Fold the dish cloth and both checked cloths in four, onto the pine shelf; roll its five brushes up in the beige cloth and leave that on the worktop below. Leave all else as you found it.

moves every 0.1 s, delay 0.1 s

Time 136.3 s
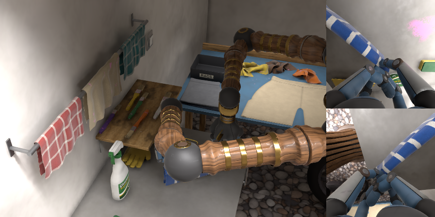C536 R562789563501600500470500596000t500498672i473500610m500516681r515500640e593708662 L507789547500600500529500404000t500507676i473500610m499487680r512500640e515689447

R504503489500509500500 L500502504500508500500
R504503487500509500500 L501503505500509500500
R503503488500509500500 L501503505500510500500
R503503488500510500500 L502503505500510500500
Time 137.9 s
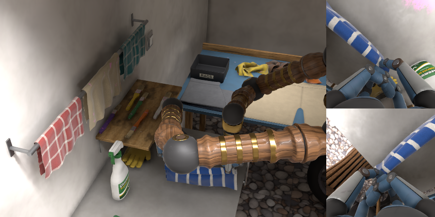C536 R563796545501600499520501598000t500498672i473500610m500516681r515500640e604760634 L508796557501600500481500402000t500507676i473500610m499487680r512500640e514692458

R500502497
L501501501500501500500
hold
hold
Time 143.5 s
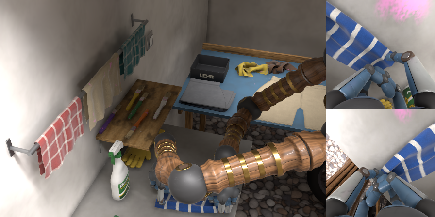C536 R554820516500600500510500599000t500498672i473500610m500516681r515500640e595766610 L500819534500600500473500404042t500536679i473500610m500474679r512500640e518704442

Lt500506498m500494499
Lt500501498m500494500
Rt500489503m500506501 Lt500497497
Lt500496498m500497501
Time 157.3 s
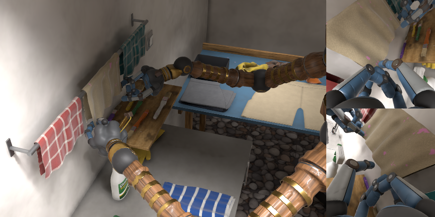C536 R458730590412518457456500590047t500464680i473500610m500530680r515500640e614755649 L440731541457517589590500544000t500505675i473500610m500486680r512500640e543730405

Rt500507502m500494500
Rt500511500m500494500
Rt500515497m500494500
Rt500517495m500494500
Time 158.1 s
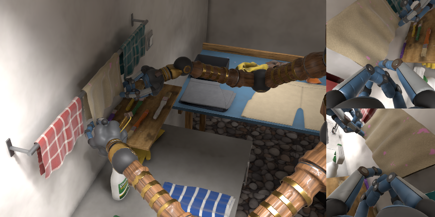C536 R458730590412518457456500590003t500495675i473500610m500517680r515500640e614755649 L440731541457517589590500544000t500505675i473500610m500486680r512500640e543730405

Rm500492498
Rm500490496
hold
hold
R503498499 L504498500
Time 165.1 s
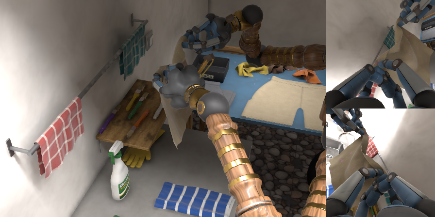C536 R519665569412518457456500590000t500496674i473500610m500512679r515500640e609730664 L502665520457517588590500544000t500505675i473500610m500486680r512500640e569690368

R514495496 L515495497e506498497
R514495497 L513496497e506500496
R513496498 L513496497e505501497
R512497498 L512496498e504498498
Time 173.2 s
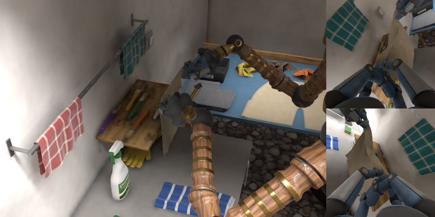C536 R522740640416534458456500590000t500496674i473500610m500512679r515500640e665774645 L503740586458534584590500544000t500505675i473500610m500486680r512500640e538742426

R503501498 L503502498500500499500
R506504497500500499500 L506504497499500499500e500498498
R508505497501500499500 L507505496e501498498
R508505497501500499500 L508506496499500500500
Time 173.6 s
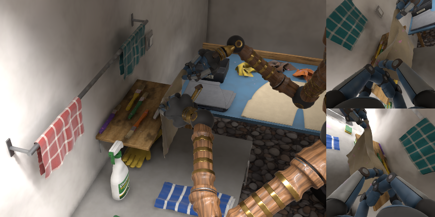C536 R523742639416535458456500590000t500496674i473500610m500512679r515500640e665775644 L504741586458535584590500544000t500505675i473500610m500486680r512500640e538742425

R508506497 L509507496
R509507497501500499500e505503497 L508507496499500499500
R509508497501500498500 L508508496
R509508497 L509508495498500499500
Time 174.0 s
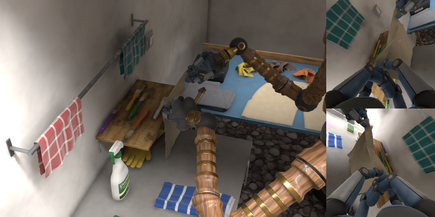C536 R526745638416536459456500590000t500496674i473500610m500512679r515500640e668777641 L507744584459536584590500544000t500505675i473500610m500486680r512500640e540744424

R510508497501500499500 L510509495
R511509496501500498500 L510509495499500500500
R511509496501500498500 L511510495499500499500
R511510495501500498500 L511510496498500499500e502501497
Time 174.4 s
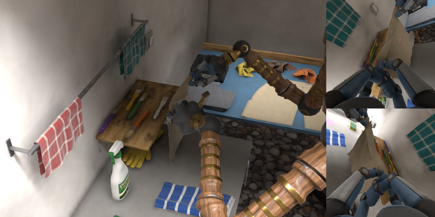C536 R531749637417539460456500590000t500496674i473500610m500512679r515500640e670780636 L511749582459538583590500544000t500505675i473500610m500486680r512500640e543747423

R512511495501500498500 L511510496498500499500e501500498
R512511496501499498500 L512511495498500499500
R512511495501499498500 L513512495498500499500
R513511495501500498500 L513512495498500499500
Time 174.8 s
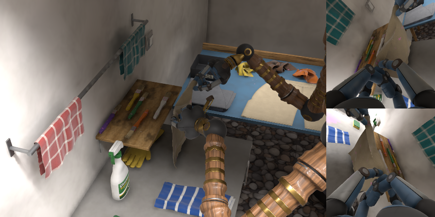C536 R535754636418541460456500590000t500496674i473500610m500512679r515500640e673783630 L516754581460541582590500544000t500505675i473500610m500486680r512500640e545749422

R513512495501500497500e500509481 L513513495498500499500
R513513495e493511475 L513513495498500499500
R513513495501500498500e488513469 L513513495498500499500
R513513495502500497500e486512467 L513513495498500499500
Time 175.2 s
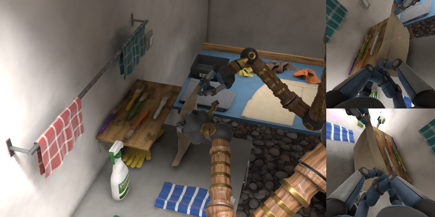C536 R541761634419544461456500590000t500496674i473500610m500512679r515500640e672788619 L522761579460544580590500544000t500505675i473500610m500486680r512500640e549752421

R514514494502499497500e485510467 L514514495497500499500
R514514494501499497500e484509467 L514514494497500499500
R515514495501500497500e484507468 L515514495498500499500
R515515495501500496500e486505470 L515514495498500499500
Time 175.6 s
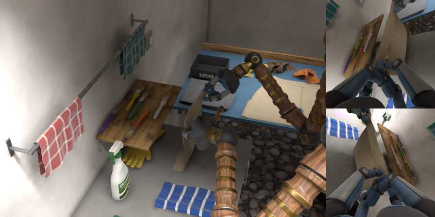C536 R547767632421547461456500590000t500496674i473500610m500512679r515500640e665794601 L527767576461547579590500544000t500505675i473500610m500486680r512500640e552755419

R515515495501500496500 L515515495498500499500
R515515494502499497500 L515515495497500498500
R515516495502499497500 L515515495e504502497
R515516495501500496500e494501479 L515515495498501499500
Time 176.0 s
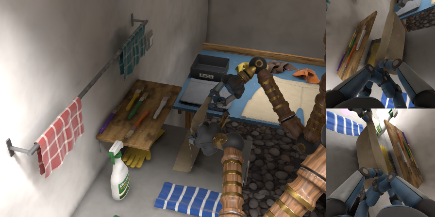C536 R553773630422550462456500590000t500496674i473500610m500512679r515500640e658795585 L533774575462550577590500544000t500505675i473500610m500486680r512500640e556758418

R516515494501500496500e499500482 L516515495497501499500
R516515494502499497500e500500483 L516515495497500499500
R516515496502500497500e499499483 L516514495498500499500
R516515495501500497500e500499484 L516515495498500498500
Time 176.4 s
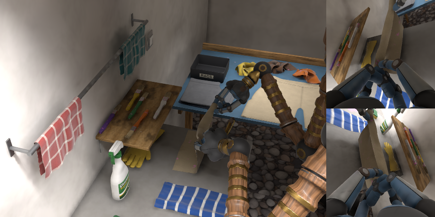C536 R560782627424554463456499590000t500496674i473500610m500512679r515500640e655795574 L540781572463554576590500544000t500505675i473500610m500486680r512500640e559760417

R515514495501500497500e502499486 L515515495497500498500
R515514495501499497500 L515515495497500499500
R515514495501499497500 L516514495497500499500
R516514495501500497500 L516514496497500499500
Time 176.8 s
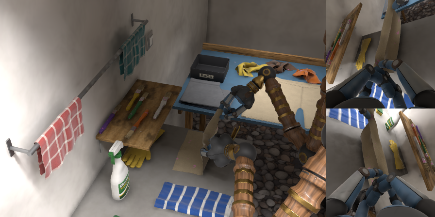C536 R567788625426557464456500590000t500496674i473500610m500512679r515500640e655795566 L547788570464557574590500544000t500505675i473500610m500486680r512500640e562762416

R515514495501500497500 L515514495498500499500
R515514495501500497500 L515513495498500499500
R515513495501500497500 L515513496497500499500
R514513496502500497500e507498490 L515513496497500499500
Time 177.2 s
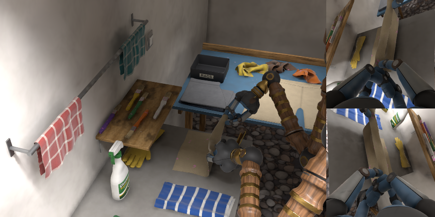C536 R573795623428560465456500590000t500496674i473500610m500512679r515500640e654793558 L553795568465560572590500544000t500505675i473500610m500486680r512500640e566764415

R514513496e509499491 L514513496498500499500
R514512496501499498500e508499492 L514513495498500498500
R514512496501500497500e509499493 L514512495498500498500
R514512496501500497500e509498492 L513512496498500499500
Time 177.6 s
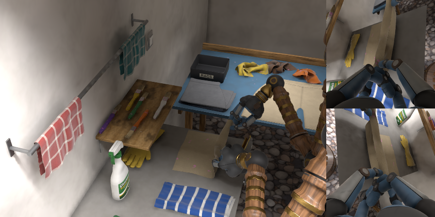C536 R579801621430563466456500590000t500496674i473500610m500512679r515500640e657793552 L559801566466563570590500544000t500505675i473500610m500486680r512500640e568766414

R513511496501500498500e509498492 L513512496497500499500
R512511496501500498500e511498493 L513511496
R512511496501500497500 L513510497498500499500
R512510497 L512510497498500499500
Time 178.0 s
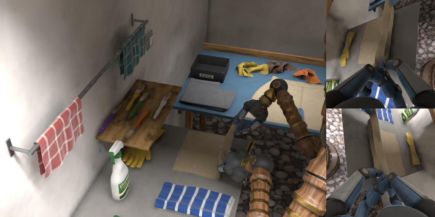C536 R584806619432566467456500590000t500496674i473500610m500512679r515500640e661792548 L565806564467566568590500544000t500505675i473500610m500486680r512500640e571767414

R512509497501500498500e508499494 L511510497498500499500
R511509496e513499495 L511509497
R511508497501500498500 L511508497498500500500
R511508497 L510508497498500500500
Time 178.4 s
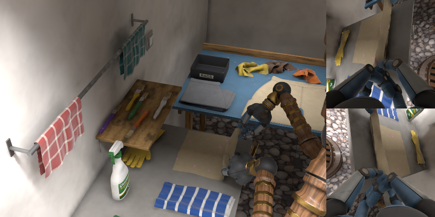C536 R589811617434568468456500590000t500496674i473500610m500512679r515500640e665791545 L569811562468568566590500544000t500505675i473500610m500486680r512500640e573769414

R509508497501500498500 L510508497499500499500
R508507497 L509507497499500499500
R509506498 L508506497498500499500
R509506498500500499500 L508506498
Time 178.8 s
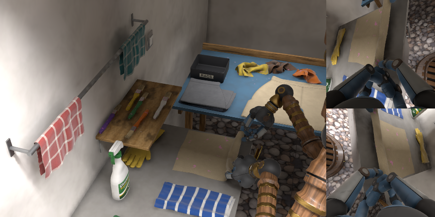C536 R593814616436570469456500590000t500496674i473500610m500512679r515500640e666790541 L573815561468569565590500544000t500505675i473500610m500486680r512500640e574769414

R507506498 L508506498
R506505498501499499500e495498495 L506505498499500500500
R504503499 L504502499
R502501500500500499500
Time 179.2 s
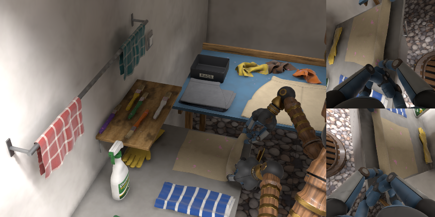C536 R595817615437571469456500590000t500496674i473500610m500512679r515500640e666789539 L575817560469570564590500544000t500505675i473500610m500486680r512500640e575770414

hold
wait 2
R501499500
R501499501 L501500500
L501500501
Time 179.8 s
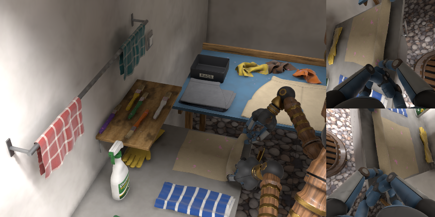C536 R596817615437571469456500590000t500496674i473500610m500512679r515500640e666789539 L576817560469571564590500544000t500505675i473500610m500486680r512500640e575770414

R501500501 L501500501
hold
hold
R506500499 L505501499
R510501499501500499500 L509501497499500499500e498500501
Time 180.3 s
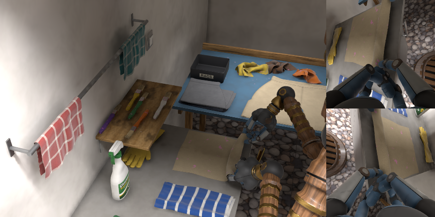C536 R596817615437571469456500590000t500496674i473500610m500512679r515500640e666789539 L576817560469571564590500544000t500505675i473500610m500486680r512500640e575770414

R511502499 L511501496e498500502
R511502498501500499500 L511502497498500500500e501501502
R511502498e497497494 L511502497498500500500
R510502499500500499500e494498495 L510501497499500499500
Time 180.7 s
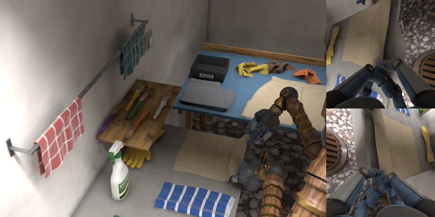C536 R600818615438573470456500590000t500496674i473500610m500512679r515500640e666788537 L580818559469572562590500544000t500505675i473500610m500487680r512500640e575771415

R506501499e496499498 L506501498499500499500
R503499500500500499500e499500500
hold
R501500501
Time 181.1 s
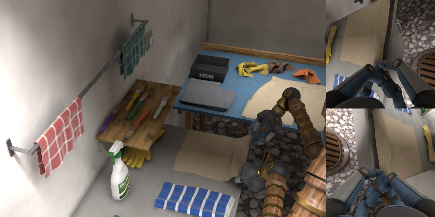C536 R602818614439573470456500590000t500496674i473500610m500512679r515500640e664787535 L582819558470573561590500544000t500505675i473500610m500487680r512500640e576771415

hold
hold
L501499500
R501500501
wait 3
Lt500511503m500494501
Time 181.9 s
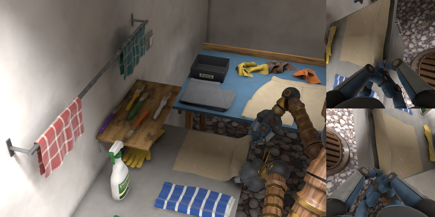C536 R602819614439573470456500590000t500496674i473500610m500512679r515500640e664787536 L582819558470573561590500544000t500505675i473500610m500487680r512500640e576771415

hold
Lt500511502
Lt500511502m500494500
Lt500511501m500494500
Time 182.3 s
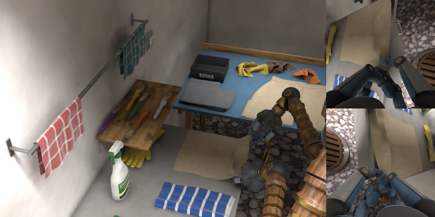C536 R602818614439573470456500590000t500496674i473500610m500512679r515500640e664787536 L582819558470573561590500544014t500515677i473500610m500482681r512500640e576771415

Lt500511501m500494500
Lt500511501m500494500
Lt500509500m500494500
Lt500505499m500496499
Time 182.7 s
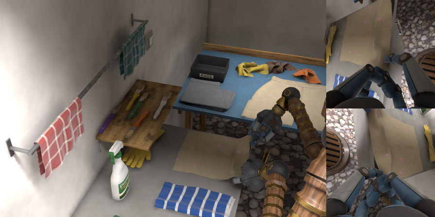C536 R602818614439573470456500590000t500496674i473500610m500512679r515500640e664787536 L582819558470573561590500544033t500528679i473500610m500476680r512500640e576771415

Lt500500498m500498499
Lt500497497
Lt500497497
Lt500498498
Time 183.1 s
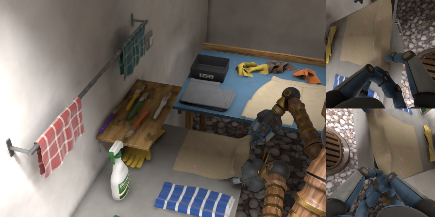C536 R602818614439573470456500590000t500496674i473500610m500512679r515500640e664787536 L582819558470573561590500544040t500532677i473500610m500473679r512500640e576771415

Rt500489503m500506501
hold
Rt500489503
Rt500489502m500506500
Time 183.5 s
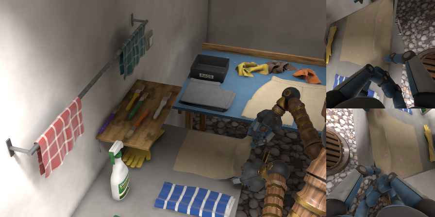C536 R602818614439573470456500590010t500487676i473500610m500516680r515500640e664787536 L582819558470573561590500544038t500530675i473500610m500473679r512500640e576771415

Rt500489502m500506500
Rt500489501m500506500
Rt500489501m500506500
Rt500490501m500506500
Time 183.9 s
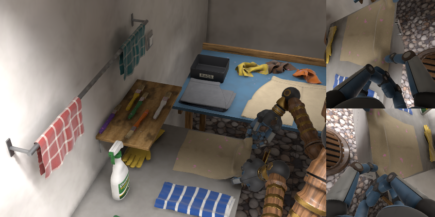C536 R602818614439573470456500590028t500474678i473500610m500522680r515500640e664787536 L582819558470573561590500544038t500530675i473500610m500473679r512500640e576771415

Rt500494499
Rt500499498m500503499
Rt500502497
Rt500503497
hold
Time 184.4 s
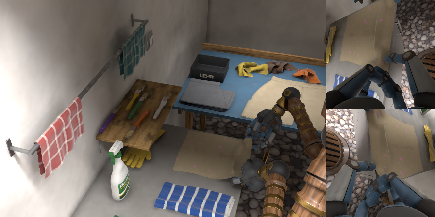C536 R602818614439573470456500590039t500469676i473500610m500527679r515500640e664787536 L582819558470573561590500544038t500530675i473500610m500473679r512500640e576771415

hold
hold
hold
Rt500500501
R502499502 L501499498
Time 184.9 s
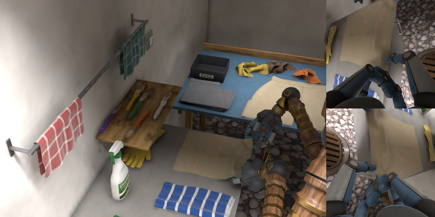C536 R602818614439573470456500590037t500470675i473500610m500527679r515500640e664787536 L582819558470573561590500544038t500530675i473500610m500473679r512500640e576771415

R504498509499500502500e506504510 L499498492500502500500
R506497515498500504500e510507518 L496496486500504500500
R506495517498500505500e510508522 L495494484500505500500
R505492518498500505500e509508522 L495492484500506500500
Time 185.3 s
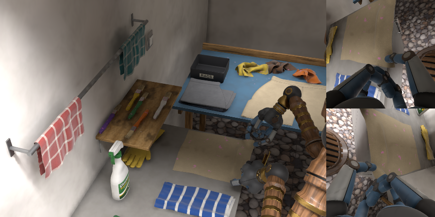C536 R604818618437571469456500590038t500470676i473500610m500527679r515500640e667789540 L581818555472573562591500541038t500530675i473500610m500473679r512500640e573767411

R502490517498500505500e508506523 L493489484500506500500
R498488516497500505500e508506523 L491486486500506500500
R492485516497500505500e508506526 L487483489500506500500
R487481517498500505500e502506527 L484480491500506500500
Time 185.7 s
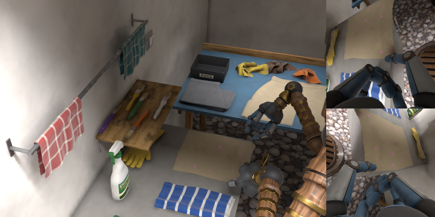C536 R603812626431564466456500590038t500470676i473500610m500527679r515500640e671792550 L577812547478573565595500532038t500530675i473500610m500473679r512500640e566756403

R482478516498500506500 L482478492500507500500
R480478514497500506500 L482479492500507500500
R479478511498500504500 L483481491499505500500e475460493
R479477508499500503500 L484483490498504500500
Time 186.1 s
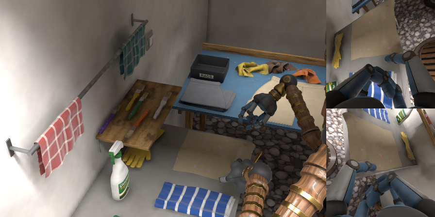C536 R594803633427558464456500590038t500470676i473500610m500527679r515500640e670794561 L569803544485573566597500523038t500530675i473500610m500473679r512500640e555740398

R478475507499501503500 L484484489497503500500
R477475507 L484484489497503500500
R477476507499500502500 L485484489497503500500
R476476507499500503500 L485484489496503499500
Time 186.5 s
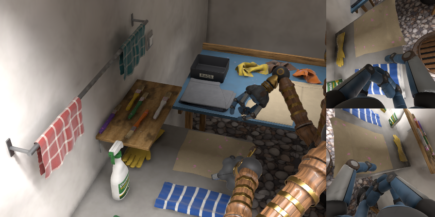C536 R584792636425556463456500590038t500470676i473500610m500527679r515500640e667796571 L561796539488576563598501518038t500530675i473500610m500473679r512500640e546723396

R475475507499500503500 L484484489496503499500e482451502
R475475506499500503500 L484484490497503500500e485451502
R475475504499500503500 L485486490497504500500
R475475503499501503500 L486486489497504500500
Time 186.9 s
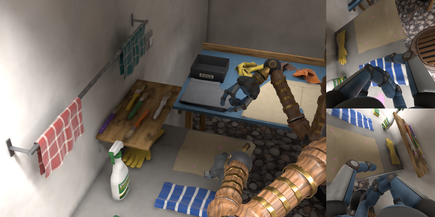C536 R572781639424552462455500590038t500470676i473500610m500527679r515500640e663796582 L554789534491580560599501513038t500530675i473500610m500473679r512500640e539702396

R474475503499501503500 L487487489496503500500
R474476501499500503500 L487488490496503500500
R474477500499500503500 L487489491497503499500
R474478499 L489491491497503499500
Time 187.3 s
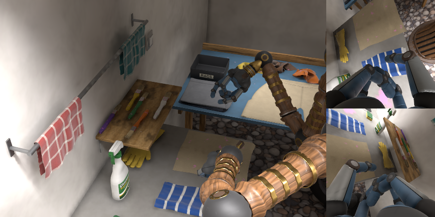C536 R561771640422550462456500590038t500470676i473500610m500527679r515500640e658795591 L549785529494583556600501509038t500530675i473500610m500473679r512500640e536682397

R475478498499500502500 L490492491497503500500
R476479496499500503500 L490493492497502500500e496461513
R477481495 L492494492497502500500e497465514
R478482494499501502500 L493495493497503500500e498469514
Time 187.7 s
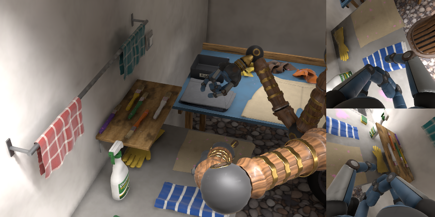C536 R548761639421547460455500589038t500470676i473500610m500527679r515500640e652793600 L543781525497585552600501504038t500530675i473500610m500473679r512500640e535665402

R478482494499501503500e492496513 L494496493498503500500e499476511
R480484493 L494497494498502499500e500483507
R482485493500500502500 L495497495498502499500e500488506
R483487492499500502500 L496498496498502500500
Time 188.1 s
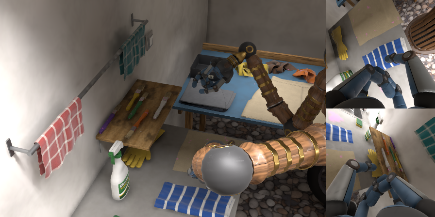C536 R538754636420545460456500590038t500470676i473500610m500527679r515500640e648791606 L539780522500587549600500501038t500530675i473500610m500473679r512500640e535655405

R485488494 L497499496e499492505
R488491495 L498499497499501500500e500497502
R495495497500500501500 L499499498
R500498499
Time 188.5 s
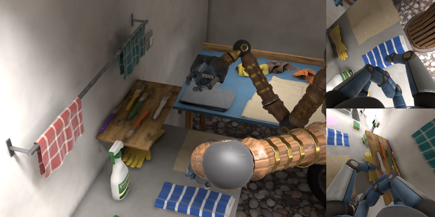C536 R531749633419543460456500590038t500470676i473500610m500527679r515500640e644790609 L538779521501588548600500498038t500530675i473500610m500473679r512500640e535652406

hold
hold
hold
R499500500502499499500
R496499500504498498500
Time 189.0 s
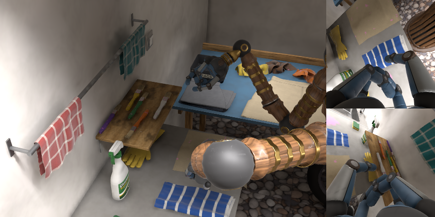C536 R531749633419543460456500590038t500470676i473500610m500527679r515500640e644790609 L538779521501588547600500498038t500530675i473500610m500473679r512500640e536652406

R494499499505497496500
R493499499505496496500
R492499499506495495500
R491499499507495495500
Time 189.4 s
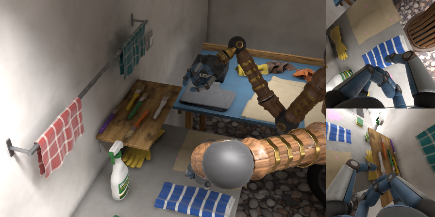C536 R528750633424551459451496587038t500470676i473500610m500527679r515500640e640787614 L537779521501588547600500498038t500530675i473500610m500473679r512500640e536652406

R490499499508495494500
R490499499508495494500
R489499499509494494500
R489500499509494493500
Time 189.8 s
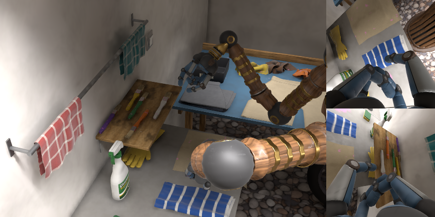C536 R523750633433562460443491582038t500470676i473500610m500527679r515500640e633782622 L538779521501588547600500498038t500530675i473500610m500473679r512500640e536652406

R488500498509494493500
R487500498510493493500e483479524
R487500498511493492500e486476530
R488501499511493492500e487474530
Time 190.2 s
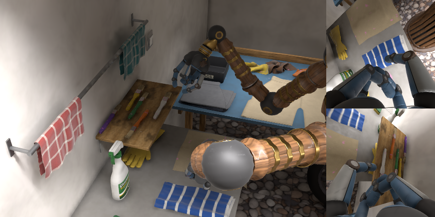C536 R518751632443573463435487574038t500470676i473500610m500527679r515500640e625775631 L538779521501588547600500498038t500530675i473500610m500473679r512500640e536652406

R488502498510493492500e486473528
R488502498510493493500e486471528
R488502498510493493500e485470527
R488502498510493492500e484468525
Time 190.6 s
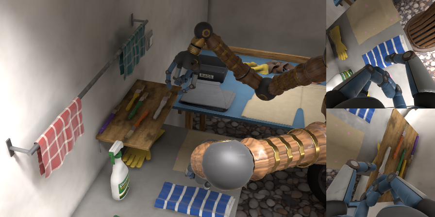C536 R511753632458586471424484563038t500470676i473500610m500527679r515500640e620763644 L538779521501588547600500498038t500530675i473500610m500473679r512500640e536652406

R488502498510493493500e484466522
R489503498510493493500e484466520
R490504498509493493500e484466518
R490505497509494494500e484467515
